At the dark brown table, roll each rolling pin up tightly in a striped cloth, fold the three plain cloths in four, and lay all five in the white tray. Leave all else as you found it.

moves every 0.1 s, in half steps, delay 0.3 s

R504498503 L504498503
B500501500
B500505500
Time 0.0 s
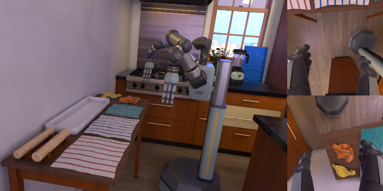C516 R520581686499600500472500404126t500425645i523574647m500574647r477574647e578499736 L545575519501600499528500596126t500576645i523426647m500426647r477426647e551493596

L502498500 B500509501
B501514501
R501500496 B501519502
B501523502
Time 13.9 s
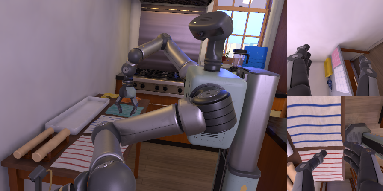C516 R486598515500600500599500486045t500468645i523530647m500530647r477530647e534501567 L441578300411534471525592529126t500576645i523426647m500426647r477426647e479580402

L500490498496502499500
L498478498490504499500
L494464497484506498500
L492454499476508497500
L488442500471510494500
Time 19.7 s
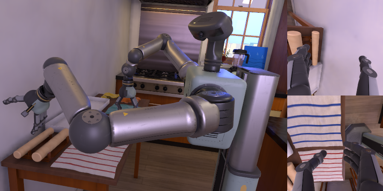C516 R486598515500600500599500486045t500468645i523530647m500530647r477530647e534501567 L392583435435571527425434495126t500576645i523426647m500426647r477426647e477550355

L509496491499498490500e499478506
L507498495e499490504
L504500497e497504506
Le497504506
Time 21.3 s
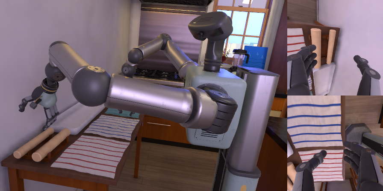C516 R486598515500600500599500486045t500468645i523530647m500530647r477530647e534501567 L400587444457589517411455506096t500559646i523445647m500445647r477445647e474529372

L518524531492502487500t500492499i500504500m500504500r500504500e500484561
L518524531492502487500t500491500i500504500m500504500r500504500e501488565
L518528529492502487500t500499500i500501500m500501500r500501500e504492563
L518528529493502489500t500494500i500505500m500505500r500505500e503494565
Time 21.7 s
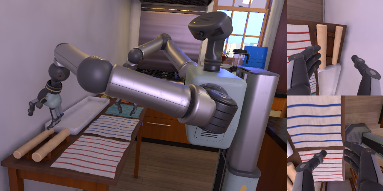C516 R486598515500600500599500486045t500468645i523530647m500530647r477530647e534501567 L403592451465593512407464510081t500552645i523454647m500454647r477454647e473524384

L518534529493500489500t500501500i500501500m500501500r500501500e505500565
L519540527494500487500t500497500i500502500m500502500r500502500e505510569
L519544527494500487500t500499500e509510572
L517544522494500487500t500487499i500507499m500507499r500507499e509520568
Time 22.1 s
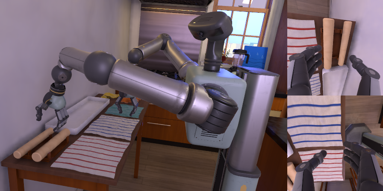C516 R486598515500600500599500486045t500468645i523530647m500530647r477530647e534502567 L407599457474596507404474513072t500548645i523458647m500458647r477458647e475523398

L510526513t500499500i500500499m500500499r500500499e506518545
Lt500498500i500499500m500499500r500499500
hold
hold
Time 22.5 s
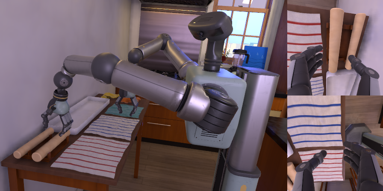C516 R486598515500600500599500486045t500468645i523530647m500530647r477530647e534501567 L410608463483598503403482514063t500542645i523461646m500461646r477461646e476525410

hold
hold
L504500497
hold
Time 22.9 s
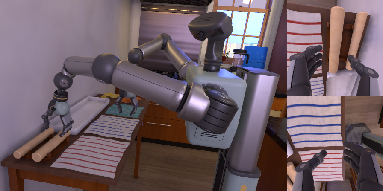C516 R486598515500600500599500486045t500468645i523530647m500530647r477530647e534501567 L410608462482598503403482514067t500543645i523458647m500458647r477458647e476525410

hold
hold
hold
L500516498
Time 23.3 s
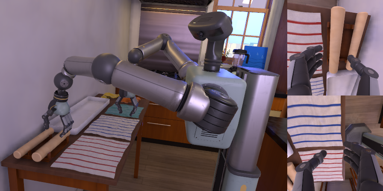C516 R486598515500600500599500486045t500468645i523530647m500530647r477530647e534501567 L410608462482598503403482514067t500543645i523458647m500458647r477458647e476525409

L498534498
L496540497
L496536497500500500500
L498538498
L496538497
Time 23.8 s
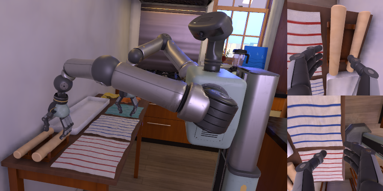C516 R486598515500600500599500486045t500468645i523530647m500530647r477530647e534501567 L409613462482598503403482514067t500543645i523458647m500458647r477458647e475529410

L496538497
L498534500
L500522498
hold
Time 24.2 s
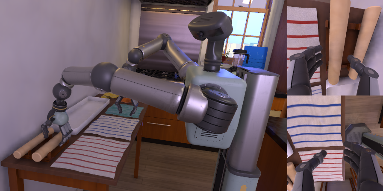C516 R486598515500600500599500486045t500468645i523530647m500530647r477530647e534501567 L408622463483598502403483514067t500543645i523458647m500458647r477458647e475534412

L503498496
hold
Lt500498500i500502500m500502500r500502500
Lt500495500i500505500m500505500r500505500
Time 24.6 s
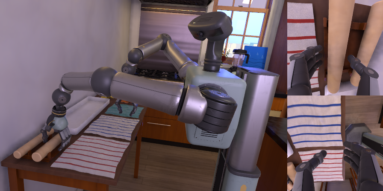C516 R486598515500600500599500486045t500468645i523530647m500530647r477530647e534501567 L408626463483598502403482514067t500543645i523458647m500458647r477458647e475536413

Lt500492500i500509500m500509500r500509500
Lt500489500i500511500m500511500r500511500
Lt500488500i500512500m500512500r500512500
Lt500488500i500511500m500511500r500511500
Lt500496499i500502500m500502500r500502500
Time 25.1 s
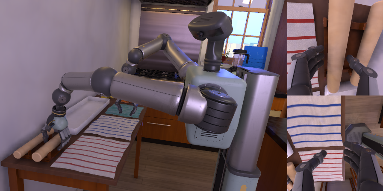C516 R486598515500600500599500486045t500468645i523530647m500530647r477530647e534501567 L408626463483598502403482514054t500537645i523466647m500466647r477466647e475536413

Lt500492497i500503499m500503499r500503499
Lt500484495i500507498m500506498r500506498
Lt500480493i500510497m500510497r500510497
Li500510497
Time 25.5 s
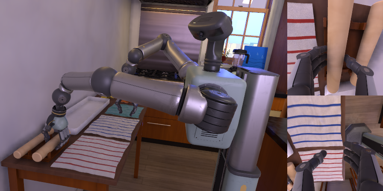C516 R486598515500600500599500486045t500468645i523530647m500530647r477530647e534501567 L408626463483598502403482514040t500530645i523472647m500472647r477472647e475536413

Lt500480494i500513497m500513497r500513497
hold
Lr500512497
Li500512497m500512497
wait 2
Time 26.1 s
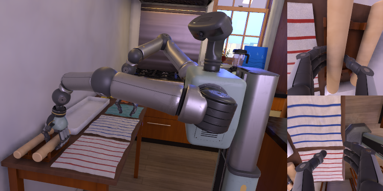C516 R486598515500600500599500486045t500468645i523530647m500530647r477530647e534501567 L407626463483598502403482514037t500529644i523474646m500474646r477474646e475536413

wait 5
L504494497
hold
hold
hold
L504468497
L508442497
L519434496
